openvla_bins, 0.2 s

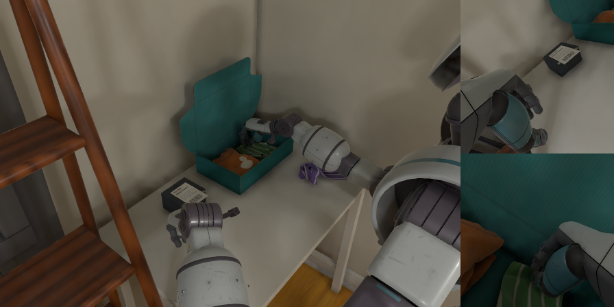R 76 -50 1720, -29 59 75, -70 -67 25, 0, tips 22 53 150, 31 70 153, 6 68 153. L -122 261 1105, -1 79 62, 61 50 -62, 29, tips 21 -33 153, 30 -83 154, 6 -83 154. Base. Camera 999, -1 -81 -58

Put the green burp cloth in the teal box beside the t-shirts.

128 128 128 128 128 128 0 128 127 129 128 128 129 128 128 128 128 128 128 128 128 128 63 128 128 128 128 128 128 128 128 128 128 128 128
